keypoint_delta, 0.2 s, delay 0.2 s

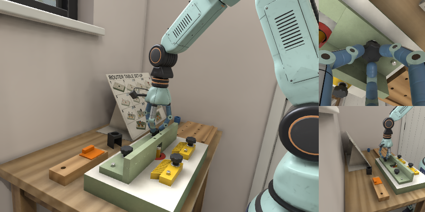R 9 236 659, -1 100 0, 28 0 96, 27, tips 0 -21 147, 18 11 147, -19 11 147. Base. Camera 312, 2 23 97, 99 -10 0

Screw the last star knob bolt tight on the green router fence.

R500497501523500503477500495t500501500i500500500m501500499 B500500500
